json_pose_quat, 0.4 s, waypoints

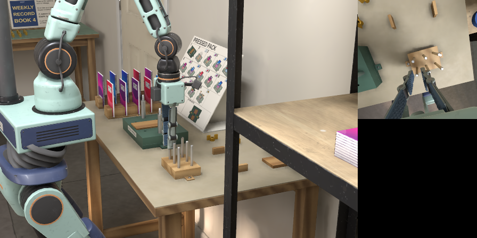R 308 -151 87, 0 0 -100, -13 -99 0, 24. Camera -421 -1491 662, 47 82 -32, 87 -49 0
{"arm": {"position": [0.308, -0.151, 0.087], "rotation": [0.002, 0.998, -0.067, 0.000], "gripper": 0.024}}

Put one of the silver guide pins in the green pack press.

{"arm": {"position": [0.308, -0.150, 0.087], "rotation": [0.002, 0.998, -0.066, 0.002], "gripper": 0.000}}
